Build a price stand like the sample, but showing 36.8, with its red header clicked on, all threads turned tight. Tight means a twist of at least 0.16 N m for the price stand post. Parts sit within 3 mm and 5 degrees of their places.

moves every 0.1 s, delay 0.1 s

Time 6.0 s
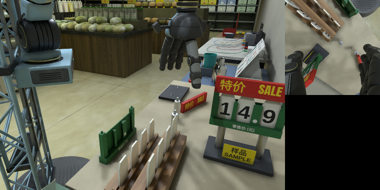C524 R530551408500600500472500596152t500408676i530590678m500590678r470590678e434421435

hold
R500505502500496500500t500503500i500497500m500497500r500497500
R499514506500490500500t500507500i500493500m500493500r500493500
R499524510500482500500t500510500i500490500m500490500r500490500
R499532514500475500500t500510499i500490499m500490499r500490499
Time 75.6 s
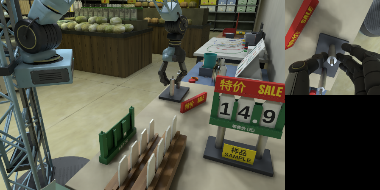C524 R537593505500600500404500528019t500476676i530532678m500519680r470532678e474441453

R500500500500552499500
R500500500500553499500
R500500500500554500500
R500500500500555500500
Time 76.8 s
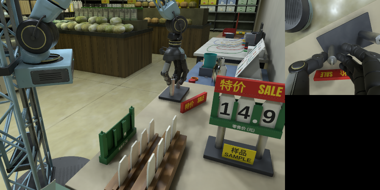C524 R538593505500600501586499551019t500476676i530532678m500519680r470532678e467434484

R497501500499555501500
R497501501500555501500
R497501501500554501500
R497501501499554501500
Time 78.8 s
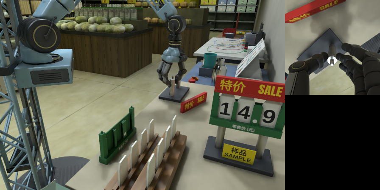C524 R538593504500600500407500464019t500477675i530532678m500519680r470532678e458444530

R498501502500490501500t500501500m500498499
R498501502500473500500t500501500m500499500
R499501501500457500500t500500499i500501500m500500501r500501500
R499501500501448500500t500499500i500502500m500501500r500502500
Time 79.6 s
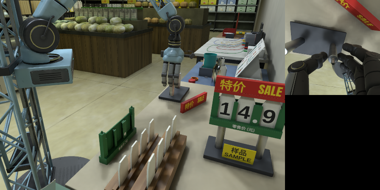C524 R537594505500600500471500404025t500475676i530534678m500523680r470534678e460439518

R500500500501446500500i500502500m500511498r500502500
R500500500501445500500i500499500m500506499r500499500
R500499499501445500500i500498500m500502500r500498500
R499499500501445500500t500499500i500497500r500497500
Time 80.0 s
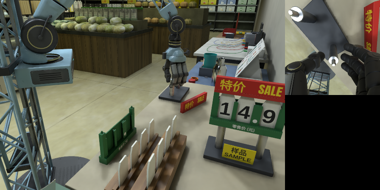C524 R538594505500600500554500416042t500467676i530537678m500533678r470537678e463436507

R500500500501445500500i500497500r500497500
R500500499500445500500i500497500m500499500r500497500
R500500499500445500500i500497500r500497500
R500499500501445500500
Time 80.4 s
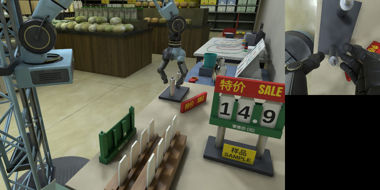C524 R538594505500600499598500480042t500466676i530534678m500532678r470534678e464434497

R500500500501445500500
R500500499500445500500i500499500
R500500500500445500500
R500500500501445500500
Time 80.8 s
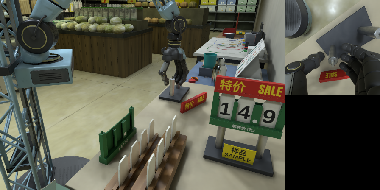C524 R538594505500600500583500555042t500466676i530532678m500532678r470532678e466434487

R500500499501445500500
R500500499500445500500
R500500500500445500500
R500500500500445500500
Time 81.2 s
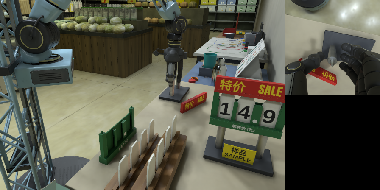C524 R538594505500600500520500598042t500466676i530532678m500532678r470532678e469435476

R500500500500446500500
R500500500500446501500
R500500500500447501500
R501500499500448500500
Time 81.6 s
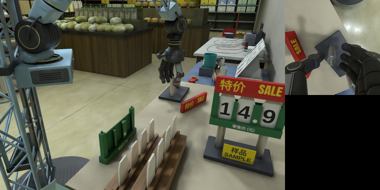C524 R537594505500600500453500588042t500466676i530532678m500532678r470532678e471437466

R500500500501448500500
R500500500501447500500
R501500500500447500500
R500500500500448500500
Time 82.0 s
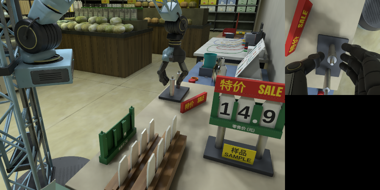C524 R538593505500600500403500524042t500466676i530532678m500532678r470532678e473440455

R500500500500449500500
R500500499500456500500
R500500500500474500500
hold
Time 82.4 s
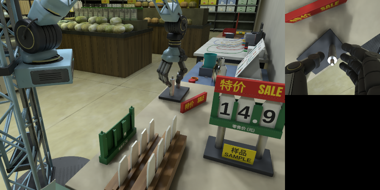C524 R538593505500600500409500458042t500466676i530532678m500532678r470532678e476445445

hold
hold
Rt500511500m500491501
hold
Rm500491501
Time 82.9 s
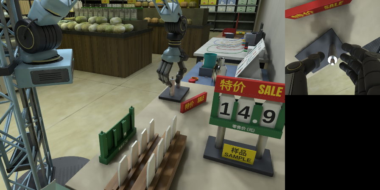C524 R538594505500600500410500456038t500468676i530532678m500530678r470532678e476446444

Rm500489499
hold
Rt500503500m500490498
Rt500504499m500487497
Rt500506499m500486496
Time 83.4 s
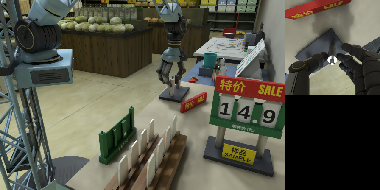C524 R537593505500600500410500456020t500476676i530532678m500519680r470532678e476446444

Rt500507498m500485495
Rt500508498m500483494
Rt500509497
hold
R500500500500501500500
R500500500500509500500
R501500500500520500500
R501500500500535500500
R500500500500546500500
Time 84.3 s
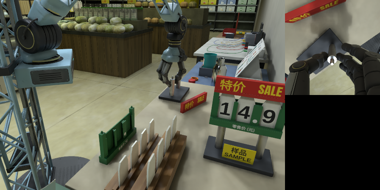C524 R537593505500600500405500469019t500477676i530532678m500519680r470532678e476445446

R500500500500552500500
R500500499500553500500
R500500499500552500500t500501500m500494498
R500500499499552500500t500502499m500490496
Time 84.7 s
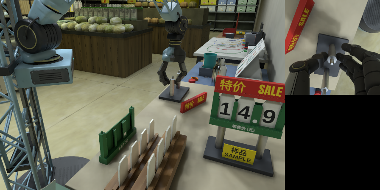C524 R538593505499600501407499537019t500476676i530532678m500519680r470532678e473440456

R499500499499553500500t500503499m500487495
R500500500499554499500t500505498m500484494
R500500499500555500500t500507497m500483493
R500500499500555500500t500508497
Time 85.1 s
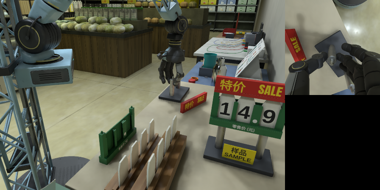C524 R538594505500600500458500591020t500475676i530532678m500519679r470532678e471437467

R499500499499555500500
R499500499499555500500
R499500499500555500500
R498500499500555500500
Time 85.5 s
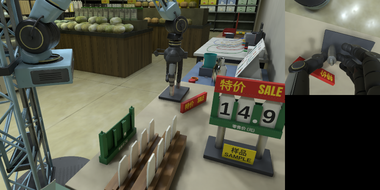C524 R538594505500600500534500594019t500476676i530532678m500518679r470532678e469435477

R498500499499555501500
R498500499499554501500
R498500500499554501500
R497500500500555500500
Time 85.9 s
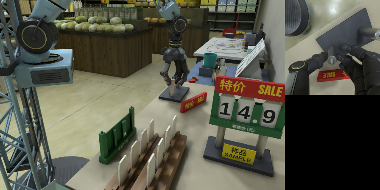C524 R538594505500600500586500551019t500476676i530532678m500519679r470532678e467434487

R497500500500555500500
R497500500500555501500
R497501501499555501500
R497501501499555501500
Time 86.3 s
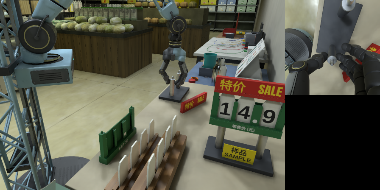C524 R538594504501600501594500466019t500476676i530532678m500519679r470532678e465434497

R497500501499555501500
R497501502500555501500t500501500m500494499
R497501502500554501500t500502500m500490498
R497501502500554501500t500504500m500486496
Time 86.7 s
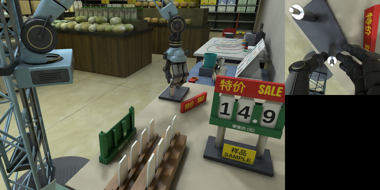C524 R538594504500600500542500409020t500476676i530532678m500519679r470532678e463436507

R498502502499553501500t500505500m500484495
R498502502499553501500t500506499m500483494
R498502502500552501500t500507498
R498502502500552500500
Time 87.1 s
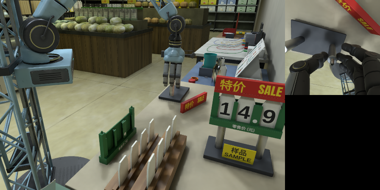C524 R538593504500600500468500405020t500476677i530532678m500519680r470532678e461439518

R498502502499552501500
R498502502499550501500
R499502502500534501500t500501499m500494498
R499502502500514500500t500502498m500490496
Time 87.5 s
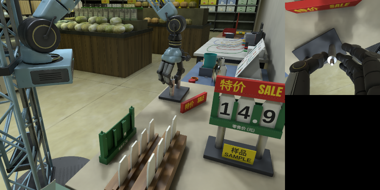C524 R538593504500600500413500451019t500476677i530532678m500519680r470532678e459443528

Rt500504497m500487495
Rt500505497m500485494
Rm500487495
R499501502500496501500t500502500m500495499
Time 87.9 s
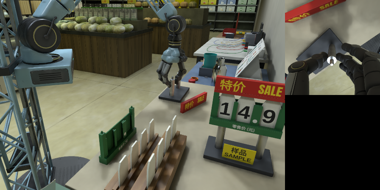C524 R538594504500600500407500463020t500475675i530532678m500518679r470532678e458444530

R499501502500491500500t500500501m500501501
R499501502500476500500t500499500i500501500m500501500r500501500
R499501501501459500500t500499500i500502500m500501500r500502500
R500501499501449500500t500499500m500501499
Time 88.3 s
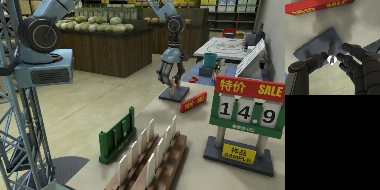C524 R538594505500600500418500443023t500475676i530532678m500521680r470532678e458443529

R500500499501447500500t500497500i500503500m500502499r500503500
R500500500500447500500t500492500i500506500m500506499r500506500
R500500500500447500500i500504500m500509499r500504500
R500499500501447500500i500502500m500510499r500502500
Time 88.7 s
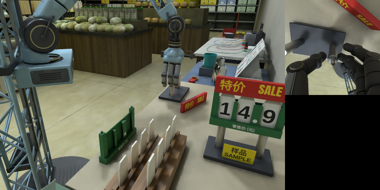C524 R538594505500600500479499402032t500470676i530537678m500525679r470537678e461439518

R500499500501446500500i500499500m500506499r500499500
R500500500501445500500i500498500m500502500r500498500
R500500500501445500500i500497500r500497500
R500499499501445500500i500497500r500497500
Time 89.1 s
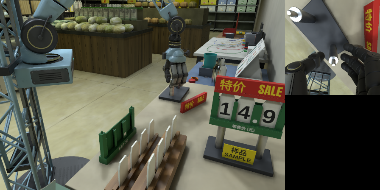C524 R538594505500600500553500415043t500466676i530536678m500532678r470537678e463436507

R500499499500445500500i500497500r500497500
R500500500500445499500i500497500r500497500
R500500500501445500500r500497500
R500500499501445500500
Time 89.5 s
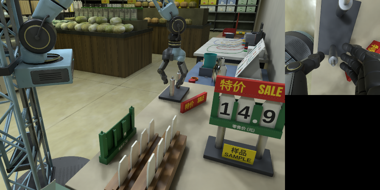C524 R538594505500600500598500478042t500466676i530533678m500532678r470533678e465434497

R500500499500445500500i500499500
R500500500500446500500
R500499500500446500500
R500500499501445501500
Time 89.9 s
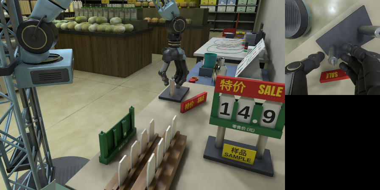C524 R538594505500600500585500553042t500466676i530532678m500532678r470532678e467434487

R499500500501445501500
R500500500500445500500
R500500500500445500500
R500500500500445500500
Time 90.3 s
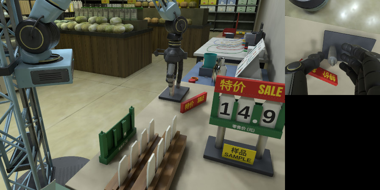C524 R538594505500600500522500598042t500466676i530532678m500532678r470532678e469435476

R501500499501445500500
R500500500501446500500
R500500500500447500500
R500500500500448500500
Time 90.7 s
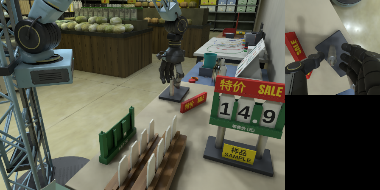C524 R538594505500600500455500589042t500466676i530532678m500532678r470532678e471437466

R500500500500448500500
R500500499500448501500
R500500500500447501500
R500500500500448500500
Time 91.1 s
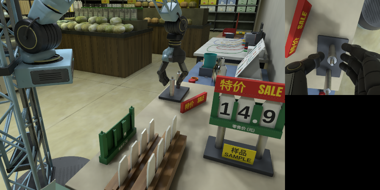C524 R538594505499600500403500526042t500466676i530532678m500532678r470532678e473440456

R501500500501449500500
R500500500500454500500
R500500500500472500500
R500500500500490500500
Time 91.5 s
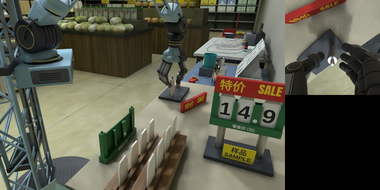C524 R538594504500600500409500459042t500466676i530532678m500532678r470532678e476445445

hold
R500500500
Rt500511500m500490500
Rm500491501
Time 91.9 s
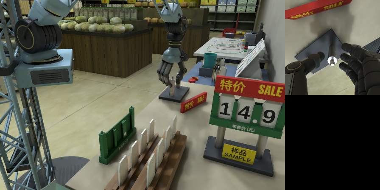C524 R538594505500600500410500456042t500466676i530532678m500532678r470532678e476446444

Rm500490501
Rm500489499
R500500500t500503500
Rt500504499m500490498
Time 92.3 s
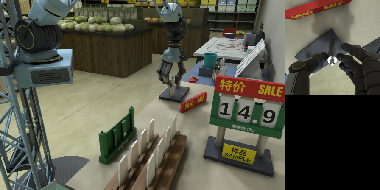C524 R538594505500600500410500456022t500476676i530532678m500521679r470532678e476446444

Rt500505499m500487497
Rt500506498m500486496
Rt500507498m500484495
Rt500508497m500483493
Rt500509497
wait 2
R501500500500509500500
R501500500500521500500
R500500501500535500500
R500500500500546499500
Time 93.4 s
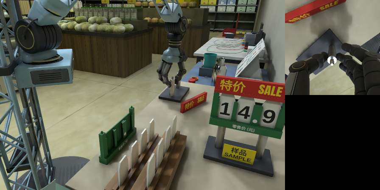C524 R538594505499600500405499469019t500476676i530532678m500519679r470532678e476445446

R501500500500552499500
R501500500500553500500
R501500500500553500500
R500500500500553500500
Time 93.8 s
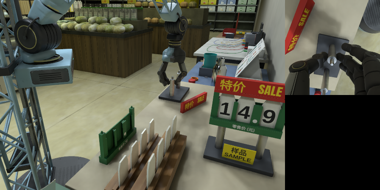C524 R538594505500600500407499536019t500476676i530532678m500519679r470532678e474440456

R500500500500553500500
R500500500499554500500
R500500500499554500500t500502500m500492498
R500500500499555500500m500488496
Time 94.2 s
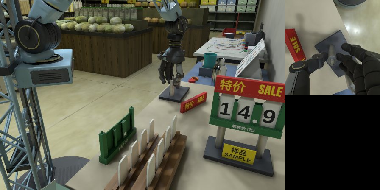C524 R538594505499600501458499591019t500476676i530532678m500519679r470532678e471437466

R499500499500555500500t500504499m500485495
R499501499500555500500t500506498m500483494
R499501499500555500500t500508497
R499500499499555500500t500509496m500483493
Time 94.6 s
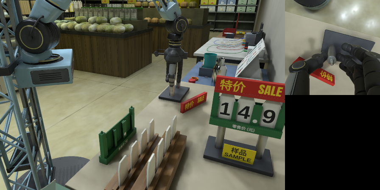C524 R538594505500600501534499594020t500475677i530532678m500518679r470532678e469435477

R498500499499555500500
R498500499499555500500
R498500500500555501500
R498500500500554501500
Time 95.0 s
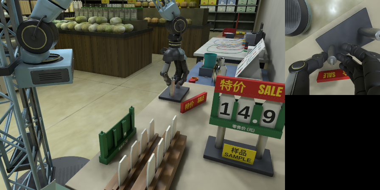C524 R538594505501600500591499542019t500476676i530532678m500519679r470532678e467434487

R498501500500554501500
R497501500499555501500
R497500501499555501500
R497501501499555501500
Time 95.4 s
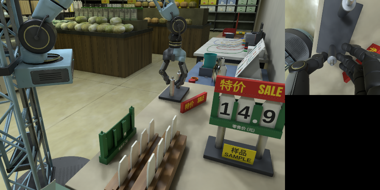C524 R538594504500600501597500476019t500476676i530532678m500519679r470532678e465435497

R497501501500555501500
R498501501500555501500
R498501502500555501500
R497501502499554501500
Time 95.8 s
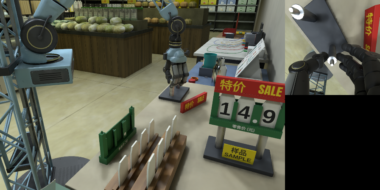C524 R538594504500600500542500409019t500476675i530532678m500519679r470532678e463436507

R498501502499553501500
R498501502499552501500
R498501502500552500500
R498501502500552500500
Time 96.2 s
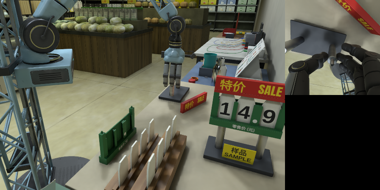C524 R538594504500600500477500403019t500477675i530532678m500519679r470532678e461439518

R498501502500552501500
R499502503500550501500
R499501502500534500500t500501501m500494499
R499501501500514500500t500502501m500490498
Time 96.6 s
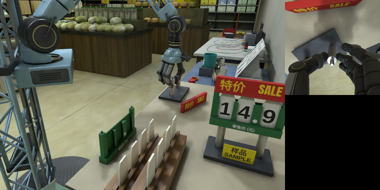C524 R538594504500600500413500451019t500476675i530532678m500519679r470532678e459443528

Rt500503501m500486496
Rt500505500m500484494
Rm500487495
R500501500500497500500t500502499m500495498
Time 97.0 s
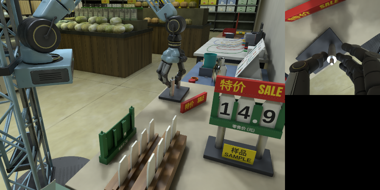C524 R538594505500600500407500463020t500475677i530532678m500518680r470532678e458444530

R500501500500492500500t500500499m500501500
R500501500500476500500t500499499i500501500r500501500
R500501500500460500500t500499500i500502500m500501500r500502500
R500500500500450500500t500498500m500501500
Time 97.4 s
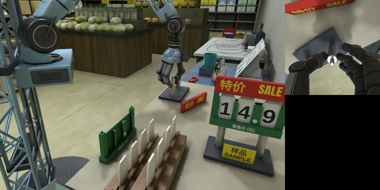C524 R538594505500600500418500443023t500475677i530532678m500521680r470532678e459443528

R500500500500448500500t500497500i500503500m500502500r500503500
R501500500501447500500t500494500i500505500m500505499r500505500
R500500500501446500500t500494499i500503500m500507498r500503500
R500499500501446500500t500496499i500501500m500508498r500501500
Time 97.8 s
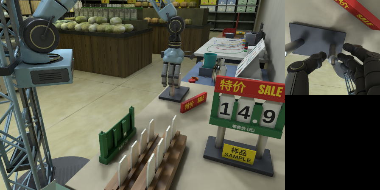C524 R538594505500600500469500405029t500472677i530535678m500523680r470535678e461439518

R499499500500446500500i500499500m500505499r500499500
R500500499500445499500i500498500m500502500r500498500
R501500499501445500500i500497500r500497500
R500499499501446500500i500497500r500497500
